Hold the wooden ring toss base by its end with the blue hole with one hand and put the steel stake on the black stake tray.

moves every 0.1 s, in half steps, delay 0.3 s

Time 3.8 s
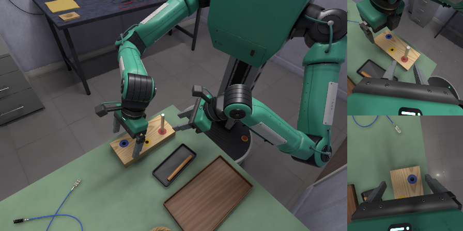C549 R465635337477595480436500576110e459605437 L507623353433571521530500595048e624632338

R496540498
R496534498
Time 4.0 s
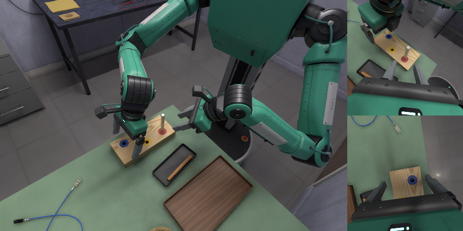C549 R465638337476595480436500576110e460606438 L507623353433571521530500595048e624632338

R497524500
R499518499
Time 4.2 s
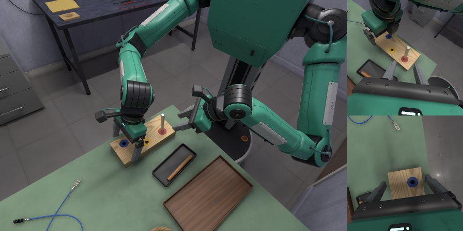C549 R464643337477595480436500577110e460608438 L507623353433571521530500595048e624632338

R500508500
hold
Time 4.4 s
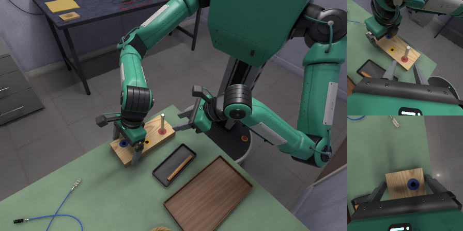C549 R464647337476595480436500576110e461609438 L507623353433571521530500595048e624632338

hold
R500498503500500500460 L489508505
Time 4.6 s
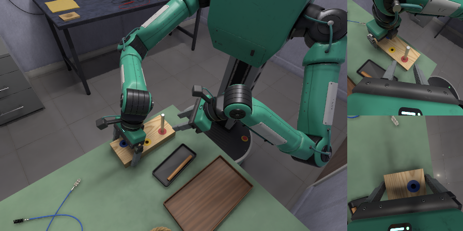C549 R464648336477595480436500576110e461609438 L507623353433571521530500595048e624632338

R500498503500500500460 L477518511500502500500
R500498503500500500460 L467528515
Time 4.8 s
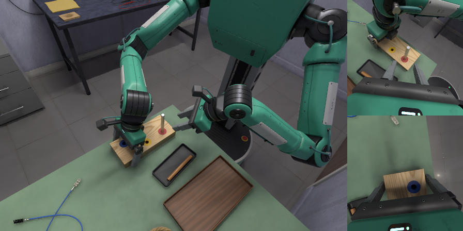C549 R463648336476595480436500576110e461609438 L507623353433571521530500595048e624632338

R500498503500500500490 L466532516
R501498501500500500490 L467532515
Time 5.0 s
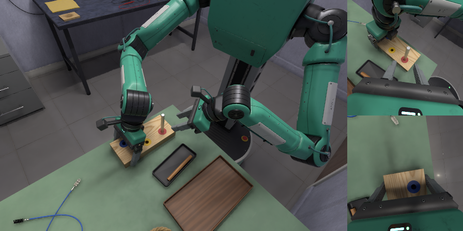C549 R464648336476595480436500576100e461609438 L505625354433571522531500595048e622633338

R501498501500500500490 L470528512
L477524508
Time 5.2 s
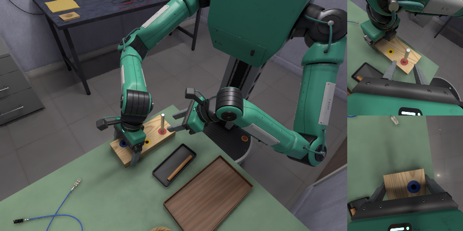C549 R463648336476595480436500576100e461609438 L501628355433571522531500595048e619634340

L484516507
L494508506
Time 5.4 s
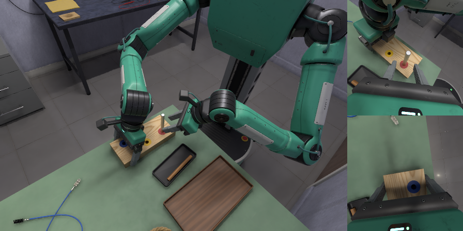C549 R463648336476595480436500576100e461609438 L498631357433571522531500595048e617635341

L498500504
hold
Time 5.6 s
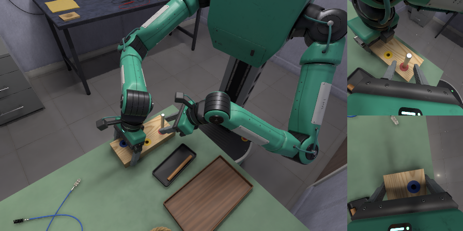C549 R463648336476595480436500576100e461609438 L496634357433571522531500595048e616636342

hold
L501498501501500501460
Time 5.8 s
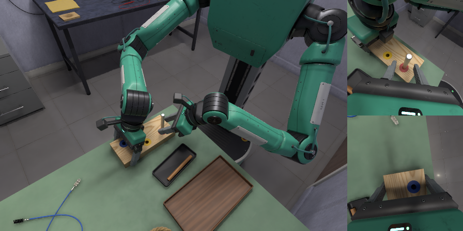C549 R463648336476595480436500576100e461609438 L496634357433571522531500595048e616636342

L501498501501500501460
L501498501500500500460
L501498501500500500480
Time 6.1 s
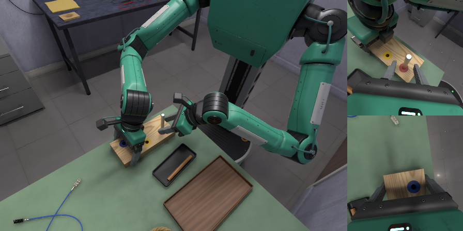C549 R463648336476595480436500576100e461609438 L496634357433571522531500595048e616636342

hold
R500498503
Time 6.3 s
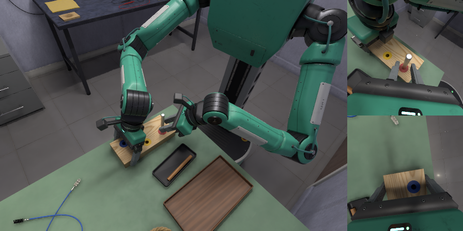C549 R463648336476595480436500576100e461609438 L496634357433570523531499595020e616636343

L500496500
L501488501e490502501
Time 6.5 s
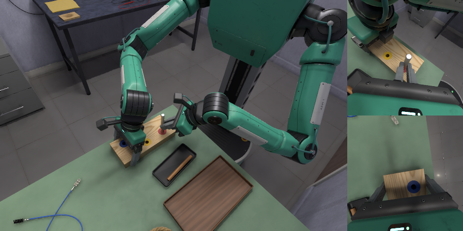C549 R464648336477595480435500576100e461609438 L496634357433570523531499595008e616636342

L501478501
L501468501
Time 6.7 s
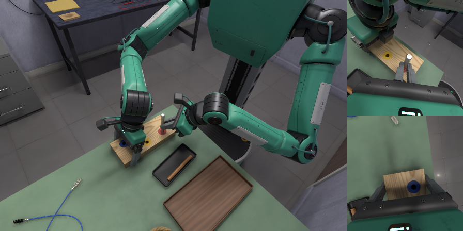C549 R464648336477595480436500576100e461609438 L496634357433570523531499595010e616636342

L501460501
L501456501
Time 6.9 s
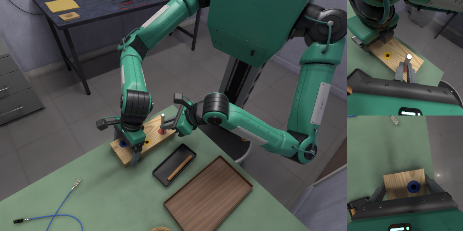C549 R463648336476595480436500577100e461609438 L496633357433570523531499595010e615636342

R501498501 L501460501
L500466503
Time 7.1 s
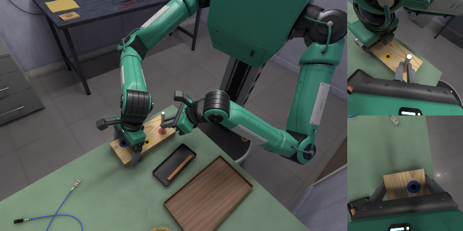C549 R463648336476595480436500577100e461609438 L496629357433570523531499595010e614635341

L500478503
hold
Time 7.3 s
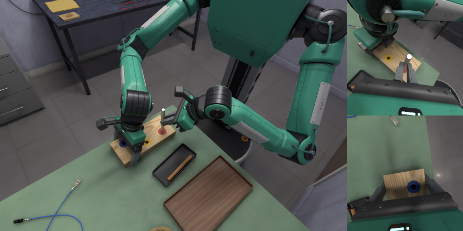C549 R463648336476595480436500577100e461609438 L496625357433570522531499595010e612633340

hold
hold
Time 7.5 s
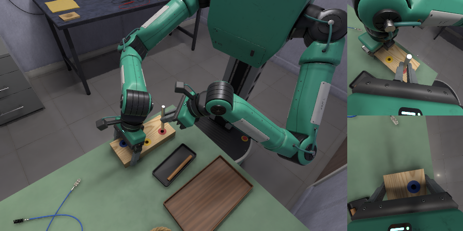C549 R463648336476595480436500576100e461609438 L496622357433570523531499595010e611632339

L503494500493504501500
L503492497486508502500
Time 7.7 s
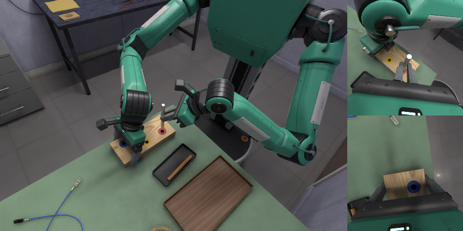C549 R463648336476595480436500576100e461609438 L496621357433570523531499595010e611632339

L504490493476512504500
L505490490470516503500
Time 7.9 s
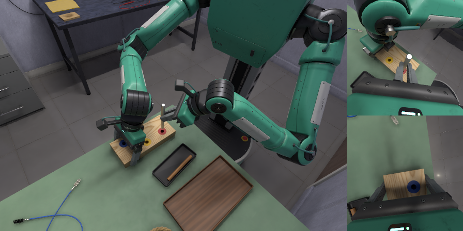C549 R463648336476595480435500576100e461609438 L496621357433571522532501595010e611632339

L505488487466518505500
L506490486467518503500
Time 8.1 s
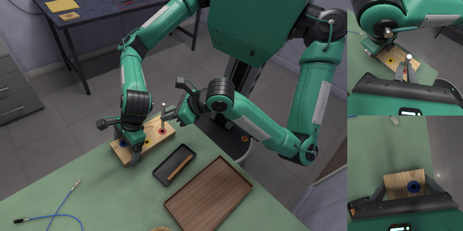C549 R463648336476595480436500576100e461609438 L496621356433571519536509593010e612630337

L507490487466518502500
L507492487467518501500
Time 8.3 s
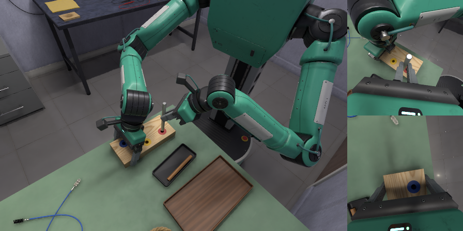C549 R463648336476595480436500576100e461609438 L496620355433573515542520589010e612628335

L507492485467518501500
R501498501500500500500 L506494483467518501500
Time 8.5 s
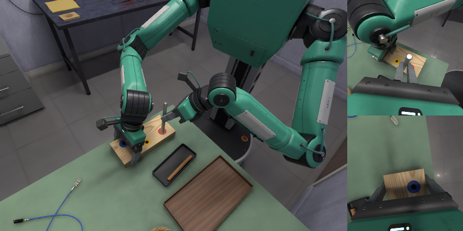C549 R463648336476595480436500576100e461609438 L497619353433574510547531583010e613625333

L507494485466518499500
L509496483466520499500
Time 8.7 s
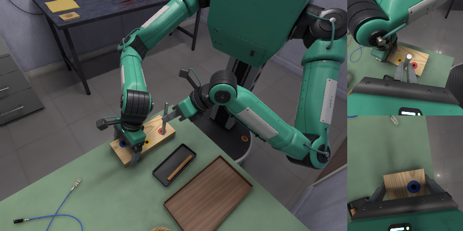C549 R463648336476595480436500576100e461609438 L498618352434575506552541575010e613622331

L509496483468520498500
L508498482469518496500
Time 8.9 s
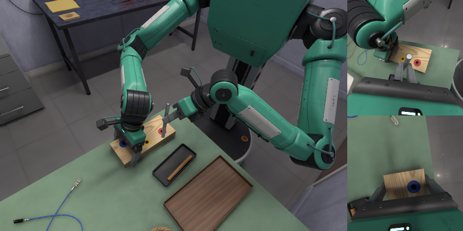C549 R463648336476595480436500576100e461609438 L498618350434575501557549566010e614620329

L508500482468518495500
L509500483468520495500
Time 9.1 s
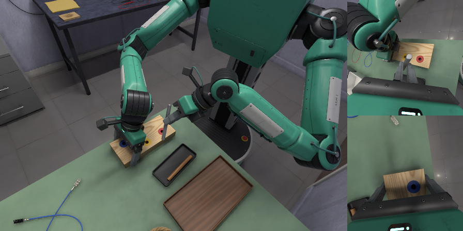C549 R463648336476595480436500577100e461609438 L499618348435576497562556555010e615617327

L510502482468520495500
L510502482468520495500
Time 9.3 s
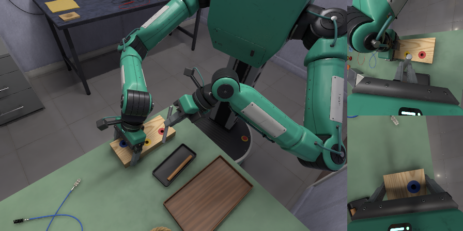C549 R463648336476595480436500577100e461609438 L500618346436576492566561544010e616615325

L509504483469518494500
L508504482469518491500e504486493
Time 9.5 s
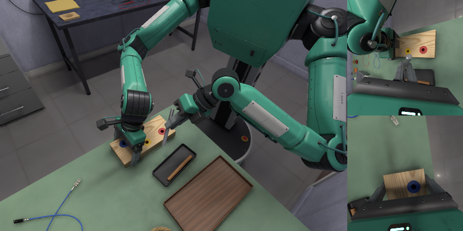C549 R463648336476595480436500577100e461609438 L501619344436576488570564532010e617612323

L509506483469520491500
L507508485469520491500
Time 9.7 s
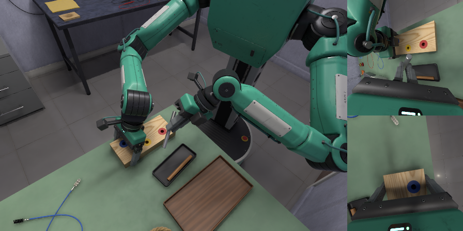C549 R464648336476595480435500576100e461609438 L502619342437576484573565519010e619610322

L507510485468518489500
L507510485469518488500
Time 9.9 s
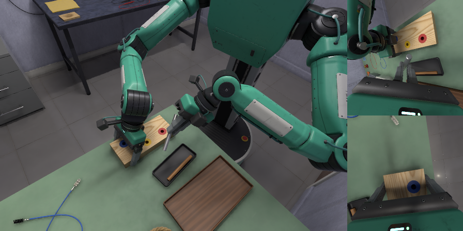C549 R463648336476595480436500576100e461609438 L502620339439576480577564507010e619609322

L507512485469518488500
L507514485469520488500
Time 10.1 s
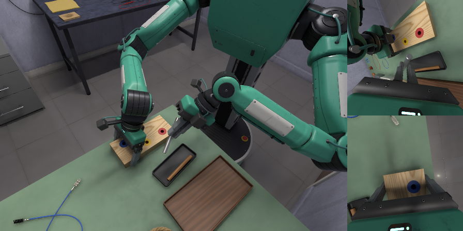C549 R463648336476595480436500576100e461609438 L503621338440576475579561494010e620607321

L507514485471520486500
L507516487471518486500
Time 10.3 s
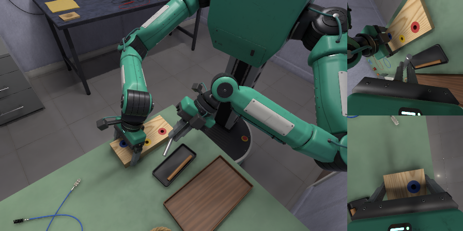C549 R463648336476595480436500576100e461609438 L504623336442576471581556482010e620605320

L506518489471518486500
L507520490471518484500
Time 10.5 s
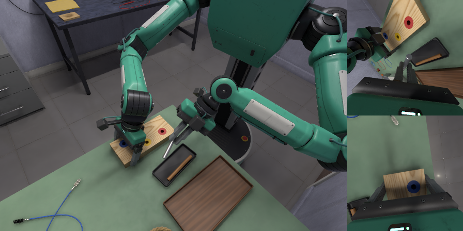C549 R463648336476595480436500576100e461609438 L504625334443575467582549470010e621603319

L507522490472518482500
L506522492472518482500
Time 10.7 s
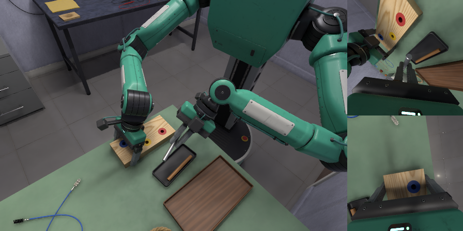C549 R463648336476595480436500576100e461609438 L505627333444574463582542460010e621602318

L504524493472518482500
L503524494472518482500
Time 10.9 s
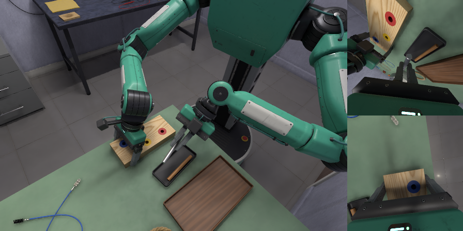C549 R463648336476595480436500576100e461609438 L506629331446574459581532451010e620600318

L503524497475516482500
L503520497479512487500
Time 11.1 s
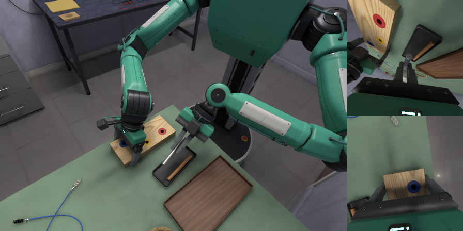C549 R463648336476595480436500576100e461609438 L506632330448573455579521443010e620599317

L503516500485510490500
L501510501489506491500
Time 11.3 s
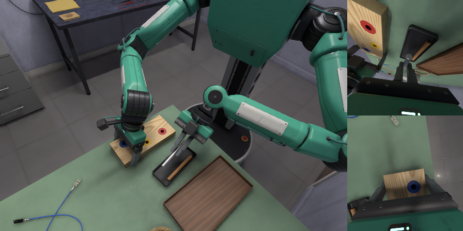C549 R463648336476595480436500576100e461609438 L506635330450572451577510437010e618599317

L501504501
hold
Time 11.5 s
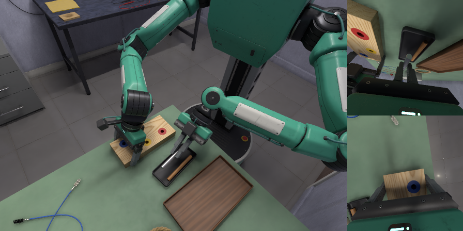C549 R463648336476595480436500576100e461609438 L507637329451571449574504433010e618598317

L501498501500502500500
hold
